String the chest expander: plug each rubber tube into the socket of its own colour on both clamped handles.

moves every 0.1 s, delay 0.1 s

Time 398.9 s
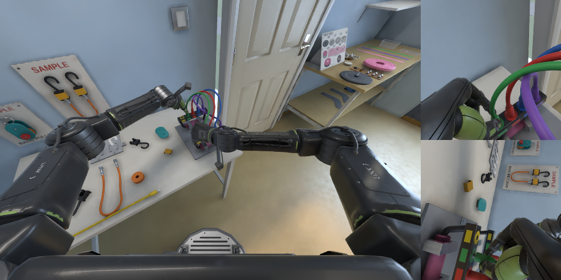C550 R486616360505562578400497509004t517533625i516557626m507546563r490543556l478542551e581569305 L465616401535593514531503405000t517463624i516441625m507455564r490458557l478459551e412566306 E500550

Rt500491499i499511499m500500502r500499502l500499501 Lt498512501i499491500
Rt499491499m500498506r500498504l500500503 L500498499t499508501i499493500m500500502
Rt499496500i500507500m500499504r500499503l500499504 Lt500503500i500498500m500500502
Rt499500500i500502500m500499506r500499506 Lm500500502r500500501
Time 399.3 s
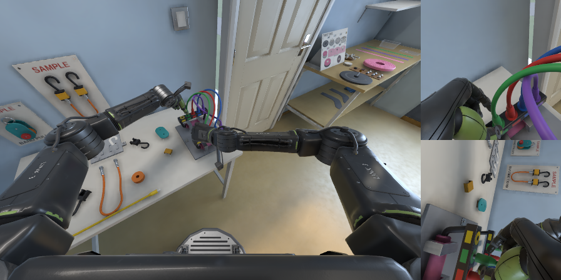C550 R486616360505562578400497509018t516524624i515568625m507544567r490541559l478542553e581569306 L465615401535593514531503405015t515474625i515432625m507457571r490460565l479461559e412565306 E500550

Rm500501504l501497504 Lt500499500i500501500m500500502
Rt499501500i500499500r500499505l501498503 Lm500500502
Rm500500502r500500502l501499503
R500499498m499500502r500500502l500500502 L500499498m499499501
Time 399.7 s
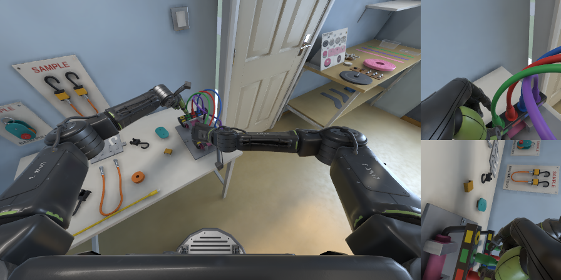C550 R486616360505562578400497509017t515525624i515569625m507545571r490540565l479539558e581569306 L465615401535593514531503405014t515474625i515432625m507457573r490460566l479461559e412565306 E500550

R500497492 L496498497
R499494482m500500502 L491496496
R506487481498501501500e510493498 L486494495e490495497
R520478488495503503500e520482496 L486493494
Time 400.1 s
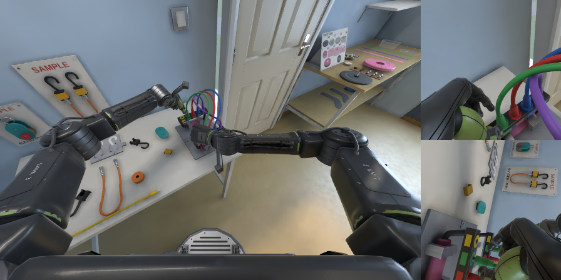C550 R487614355505563577400497509017t515525624i515568625m506544574r490540566l479539559e583569305 L461614400535593514531502405014t515474625i515432625m506456574r490460566l479461559e409564305 E500550

R533471498492506505500e529475492 L487493490
R540469507490507506500e531470489 L492493483
R543468512489507506500 L498493476
R544467512489507506500 L507494470
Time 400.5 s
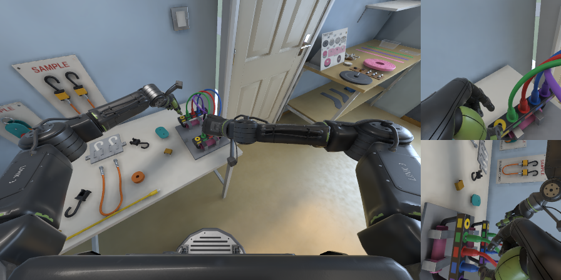C550 R502602357506574567402491519017t515525624i515568625m507544574r490540566l479539559e596556300 L457611393535593514531503405014t515473625i515432625m506456574r490460566l479461559e401563301 E500550

R545467509488508507500 L512495466
R546468506488508507500 L514495466
R547469501487509507500 L515495466
R547471496486509508500 L515495466e493498495
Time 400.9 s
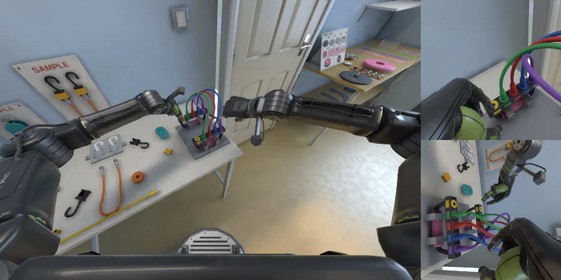C550 R522589360506585553406486533017t515525624i515568625m507544574r490540566l479539559e609545290 L463609379535593514531503405014t515473625i515432625m506456574r490460566l479461559e395564297 E500550

R547472493485509508500 L515496466e494497496
R547473491485509508500 L515497468
R535479491488507506500 L517499473
R517489495494504503500 L519501477
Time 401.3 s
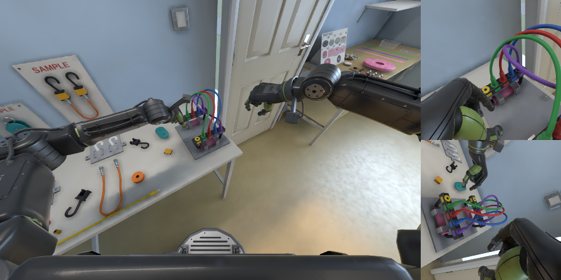C550 R541578357501594534413484547017t515525624i515568625m507544574r490540566l479539559e618541279 L469609366535593514531503405014t515473625i515432625m506456574r490460566l479461559e393564296 E500550

L520504481
L520506485
L515505489
L507502493
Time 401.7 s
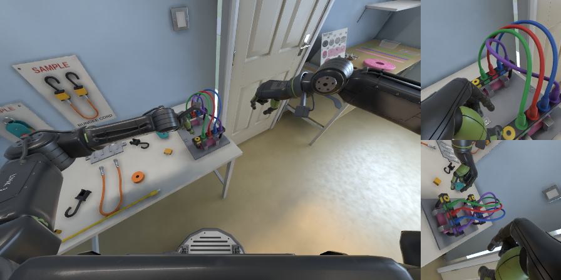C550 R542578356501594533414484548017t515525624i515568625m507544574r490540566l479539559e618541278 L477611360535593514531503405014t515474625i515432625m506456574r490460566l479461559e396566298 E500550

hold
hold
hold
hold
hold
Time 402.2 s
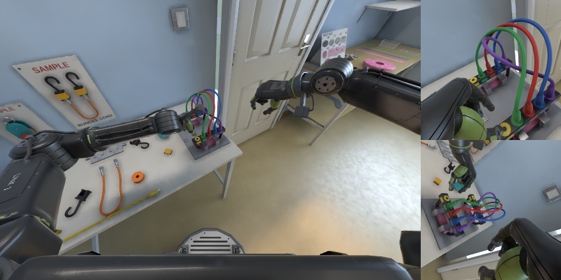C550 R542578356501594533414484548017t515525624i515568625m507544574r490540566l479539559e618541278 L478611359535593514531503405014t515473625i515432625m506456574r490460566l479461559e397567298 E500550

R499499499 L498499500
hold
hold
hold
L505501501t500499500i500501500
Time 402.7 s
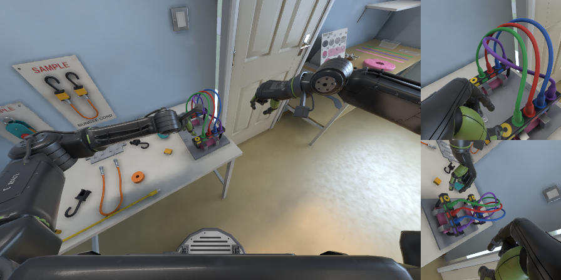C550 R542578356501594533414484548017t515525624i515568625m507544574r490540566l479539559e618541278 L477611359535593514531503405014t515473625i515432625m506456574r490460566l479461559e397567298 E500550

L511503502500499500500
R499499499 L514504503
L513504503
L512503503e512501507
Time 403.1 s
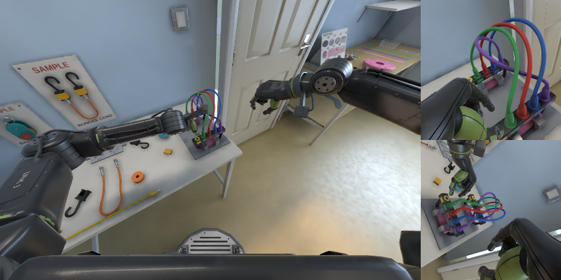C550 R541578356501594533414484548017t515525624i515568625m507544574r490540566l479539559e618541278 L483613361535593514532502405013t515473625i515433626m506456574r490460566l479461559e402569301 E500550

R499499498 L512503502e512500507
L511501502
L509501502
L505500501
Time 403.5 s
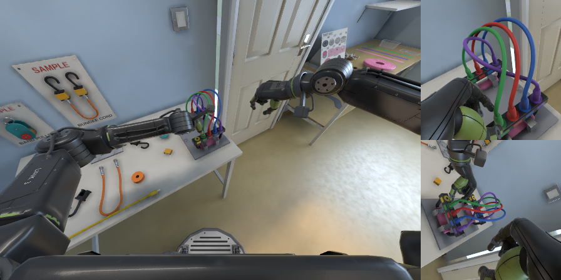C550 R541578356501594533414484548017t515525624i515568625m507544574r490540566l479539559e618541278 L488614362535593514532503405013t515473625i515433626m506456574r490460566l479461559e407569303 E500550

hold
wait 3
Lt500495500i500505500
hold
Lt500495500i500505500
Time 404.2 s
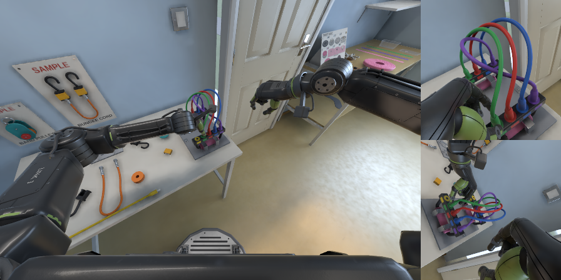C550 R541578356501594533414484548017t515525624i515568625m507544574r490540566l479539559e618541278 L488614363535593514532503405010t515470625i516435626m506456574r490460566l479461559e407569303 E500550

Lt500495500i500506500
Lt500495500i500506500
L500498499t500495500i500504500
Lt500493497i501508497
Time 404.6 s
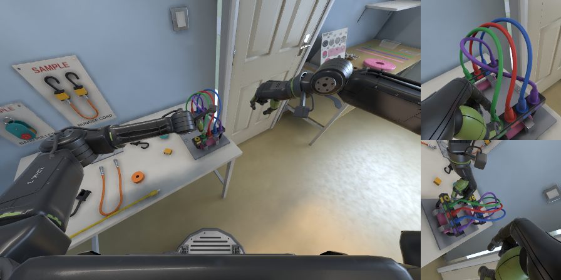C550 R541578356501594533414484548017t515525624i515568625m507544574r490540566l479539559e618541278 L488614363535593514532503405003t515466625i515440626m506456574r490460566l479461559e407569303 E500550

Lt502480492i504521491m500500497r500500497l500500498
Lt504469485i506531484
L499499499t504466483i506532483m501500497r500500497l501500497
Lm501500497r500500497
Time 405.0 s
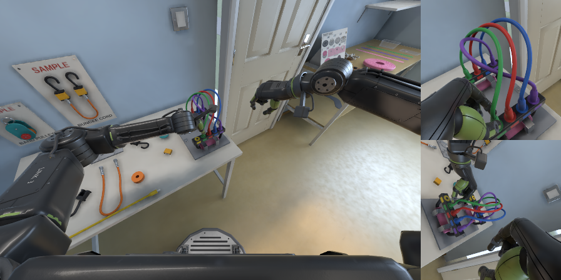C550 R541578356501594533414484548017t515525624i515568625m507544574r490540566l479539559e618541278 L488614363535593514532503405000t515464624i517442625m506456571r490460564l479461557e407569303 E500550

Li506533482m500500497l501499497
Lt504467484m500500497r500500497
Lm500500497r500499497l500500498
Lm500500497l500500498
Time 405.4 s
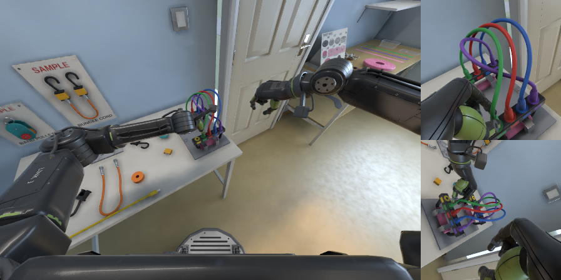C550 R541578356501594533414484548017t515525624i515568625m507544574r490540566l479539559e618541278 L488614363535593514532503405000t515463624i516442625m506456568r490460561l479460555e407569303 E500550

Lt504466483m500500497r500499497l500500498
hold
Lm500499497r500499498l500499499
L499501499
L498503499
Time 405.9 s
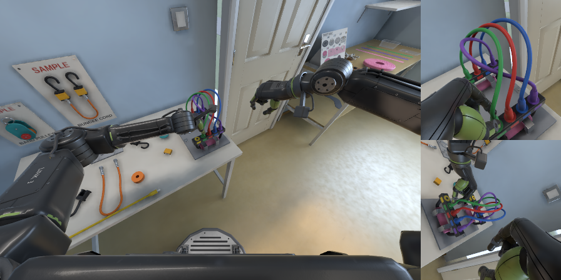C550 R541578356501594533414484548017t515525624i515568625m507544574r490540566l479539559e618541278 L488614363535593514532503405000t515463624i516442625m507455563r490459557l478459552e407569303 E500550

L498505498r500499499l500499499
L497507498
L497508498
L498508498499500501500
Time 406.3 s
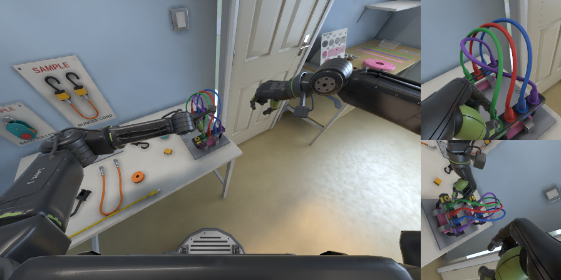C550 R541578356501594533414484548017t515525624i515568625m507544574r490540566l479539559e618541279 L488614363535592515532503405000t515463624i516442625m507455563r490458556l478458551e407570304 E500550

hold
hold
L498510498
L497513498
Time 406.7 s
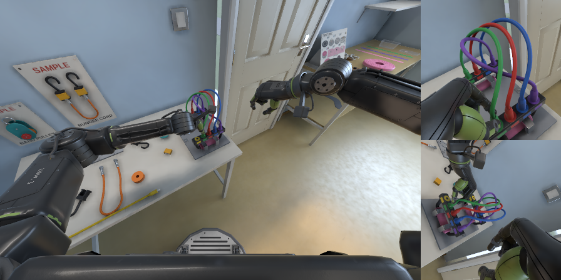C550 R541578357501594533414484548017t515525624i515568625m507544574r490540566l479539559e618541279 L488615363535592515532504405000t515464624i516442625m507455563r490458556l478458551e407570304 E500550

L497515498
L497517497
L497519497
L496521497
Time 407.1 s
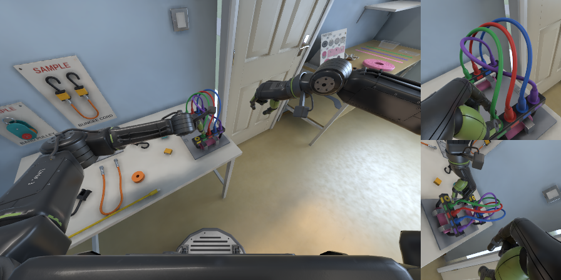C550 R541578357501594533414484548017t515525624i515568625m507544574r490540566l479539559e618541280 L488615364536592516531504405000t516463624i517442625m507455563r490458556l478458551e407571304 E500550

hold
L496520497
hold
hold
L498511498
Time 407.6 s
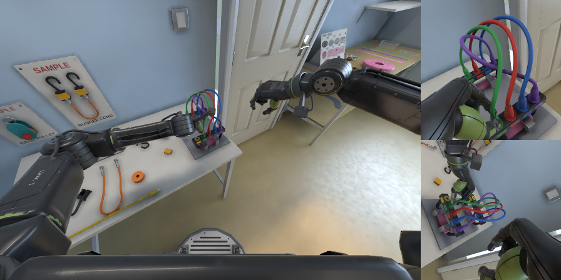C550 R541578357501594533414484548017t515525624i515568625m507544574r490540566l479539559e618541280 L488616364536592516531504405000t517463624i517442625m507455563r490458556l478458551e407571303 E500550

L498505498
L499500499
L499495499e502494503
L499495499
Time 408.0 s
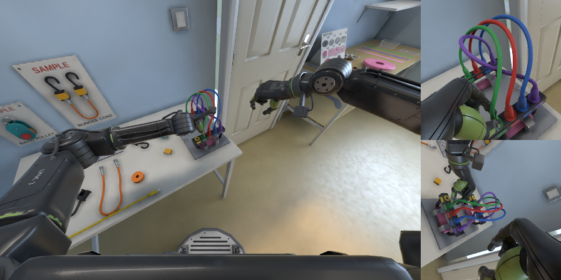C550 R541578357501594533414484548017t515525624i515568625m507544574r490540566l479539559e618541279 L488616363535593514532503405000t516463624i516442625m507455563r490458556l478458551e407571303 E500550

hold
hold
R506494497496502502500t500496500i500504500e501497498 Lt504470486i506530485m500500501r500499501l500500501
R513491496492505505500e503494494 Lt501487495i502513494m500502503r500501504l501501503
